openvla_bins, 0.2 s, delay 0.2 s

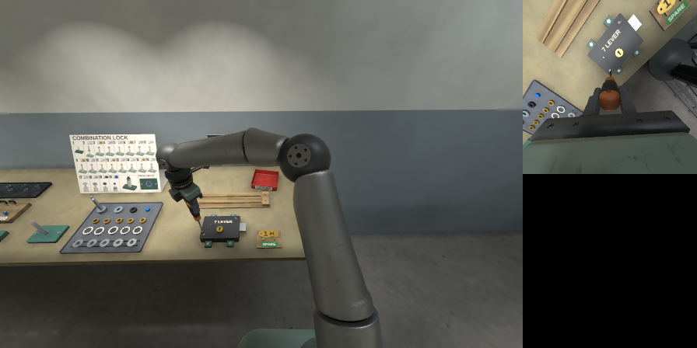R -240 116 684, 2 74 68, 75 43 -50, 31. Camera 749, 0 -76 -65

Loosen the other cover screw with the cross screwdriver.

128 128 129 128 194 185 53
